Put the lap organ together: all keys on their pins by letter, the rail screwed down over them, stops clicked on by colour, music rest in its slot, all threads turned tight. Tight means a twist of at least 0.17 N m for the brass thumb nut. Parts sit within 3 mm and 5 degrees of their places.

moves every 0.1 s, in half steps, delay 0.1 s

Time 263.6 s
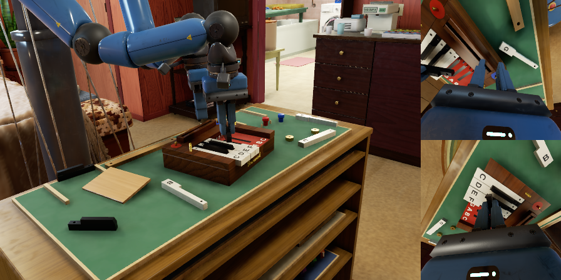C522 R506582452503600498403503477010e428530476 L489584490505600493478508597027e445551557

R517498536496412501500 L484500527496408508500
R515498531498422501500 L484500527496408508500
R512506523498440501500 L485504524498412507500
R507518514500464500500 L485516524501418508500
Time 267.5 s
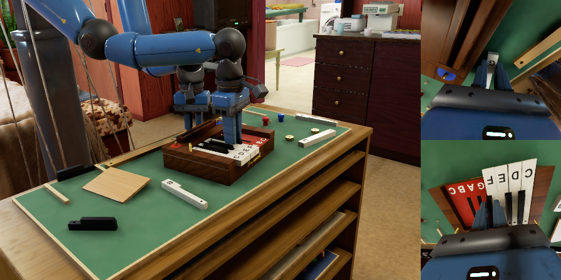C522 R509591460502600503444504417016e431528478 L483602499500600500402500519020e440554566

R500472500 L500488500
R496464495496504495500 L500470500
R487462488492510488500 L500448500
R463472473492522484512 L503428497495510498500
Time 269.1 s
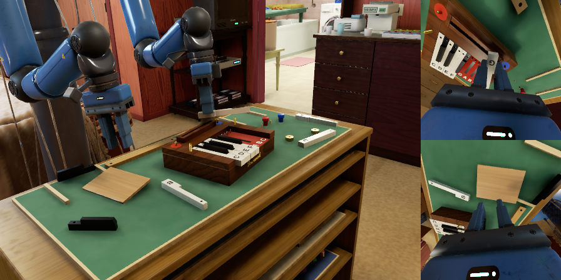C522 R442582439514599494407515533028e376556488 L495580486509599488517510598020e447550555

R379528547511562507500 L523498475508590487500
R398544540510552511500 L524500477506590487500
R430554529510536516500 L523500475506590487500
R461548516509518514500 L523500475508592487500
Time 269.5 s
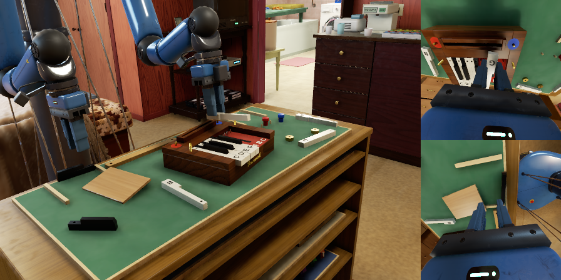C522 R416587448508600496430508571028e358556503 L500580480509599487576501565020e451547550

R483530506505506509500 L525500474510592486500
R496512501502502506500 L525500474508590487500
L521498476508590487500
L521498476508590487500
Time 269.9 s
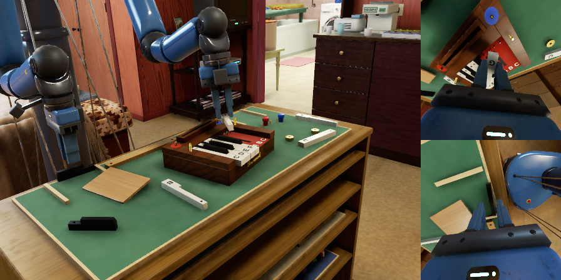C522 R411595450500600500436500577028e356555505 L506580475510599487600490502020e455543545

L523498475508590487500
L523498475510592486500
L523498475510592486500
L523500475508590487500
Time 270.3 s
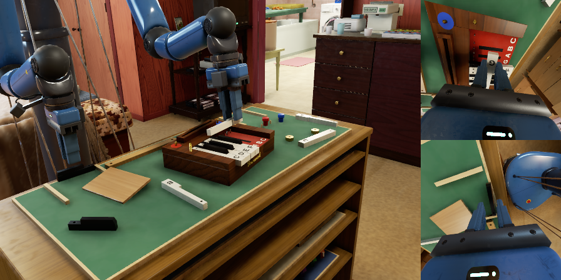C522 R411594450500600500436500577028e357555505 L511580469510599487576484437020e459539540

L523500475508590487500
L523498475510590486500
L521498476510590486500
L521498476508588487500
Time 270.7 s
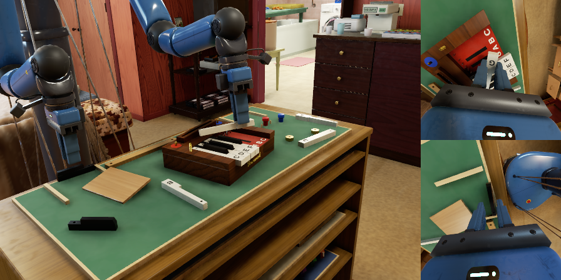C522 R411595450500600500436500577028e357555505 L516580464511599487518485403020e463534535

L522500477508586487500
L519500481509572490500
L512502487509552495500
L506512494511530502500
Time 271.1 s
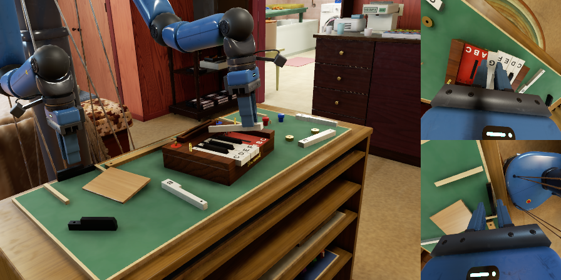C522 R411595450500600500436500577028e357555505 L520580459511599487456493410020e467528531

L500530500516512509500
L497530503514502510500
L497518503509500507500
L499506503
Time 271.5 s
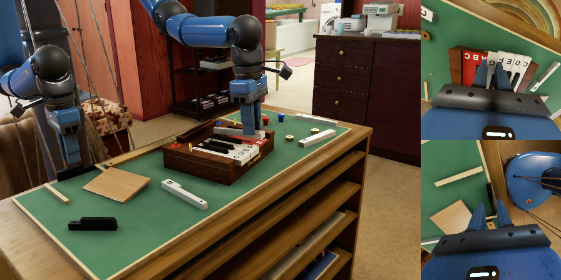C522 R411595450500600500436500577028e357555505 L521585458505600496444499417020e471520525

hold
hold
L500500500
hold
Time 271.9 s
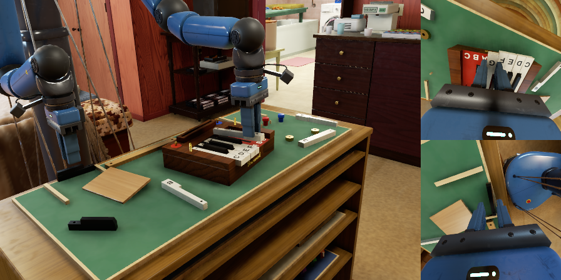C522 R411594450500600500436500577028e357555505 L521586459503600497444500417020e472519524

hold
hold
R498504501 L498502501
R498510501 L497504499
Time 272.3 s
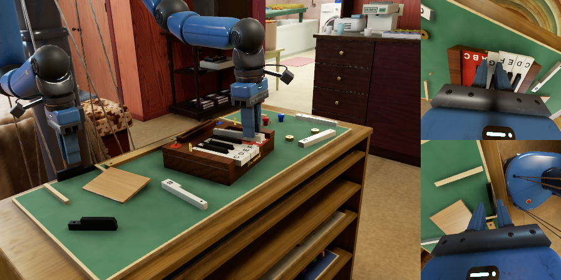C522 R411595450500600500436500577028e357555505 L521586458503600497444500417020e472519524

R498520501500502500500 L497508497
R498528501 L497508497
R498526501 L496506499
R500518500500500500473 L496506499
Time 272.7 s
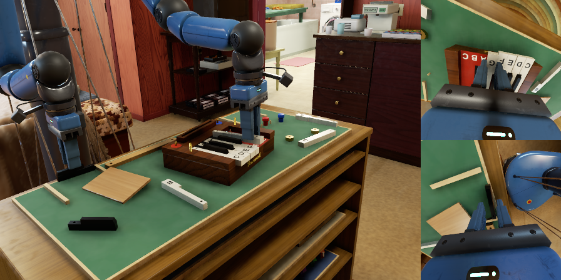C522 R411599450500600500437500578028e356555506 L520588458503600497445500417020e472518524

R500508500 L497508499
L500510500
L500510500
L500508500
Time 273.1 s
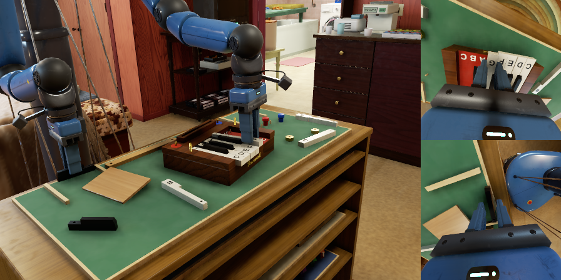C522 R411601450500600500437500578019e355555506 L520589458503600497444500417020e471518523

L500504500
hold
hold
R500492500 L500500500500500500510
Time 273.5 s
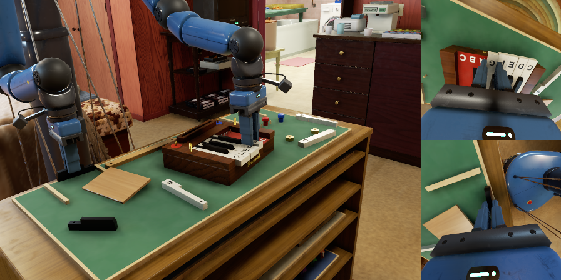C522 R411601450500600500437500578010e355555506 L520591458503600498444500417020e472517523

R501482502499500498500 L500500500500500500505
R504460501498498494500
R515436501497494491500
R542422504492480484500 L500498500
